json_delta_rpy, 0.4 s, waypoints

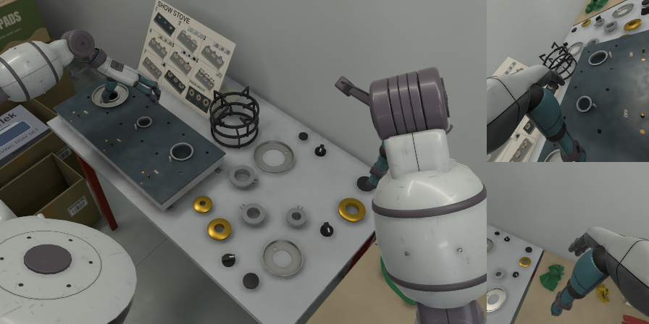R 717 -171 582, 0 0 -100, 100 0 0, 119, tips 21 -14 152, 30 130 154, 6 130 155. L 588 704 156, 6 2 -100, -76 65 -3, 119, tips 21 26 145, 30 -143 145, 6 -143 147. Base. Camera 188 -366 1183, 40 48 -78, 77 -63 1

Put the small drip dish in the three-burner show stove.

{"right": {"position": {"x": 0.1, "y": 0.0, "z": 0.2}, "thumb": {"thumb_x": -0.1, "thumb_y": 0.1, "thumb_z": 0.0}, "index": {"index_x": 0.0, "index_y": -0.1, "index_z": 0.0}}, "left": {"position": {"x": 13.4, "y": -149.4, "z": 8.4}, "rotation": {"roll": -0.6, "pitch": 0.2, "yaw": -15.6}, "thumb": {"thumb_x": 0.1, "thumb_y": -0.1, "thumb_z": 0.1}, "middle": {"middle_x": 0.1, "middle_y": 0.2, "middle_z": 0.1}}, "base": {"forward": 0.2, "left": -0.1, "turn_left": 0.0}}
